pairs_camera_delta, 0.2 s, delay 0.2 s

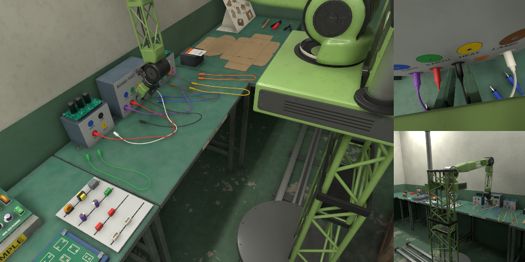R -290 -166 1347, -48 45 75, 47 -59 65, 19. Base. Camera 790, -5 -75 -65

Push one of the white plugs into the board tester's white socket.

rotation rx=+0.0 ry=+0.0 rz=+0.0 grip=-19 | base forward=+0 left=+0 turn_left=+0.0
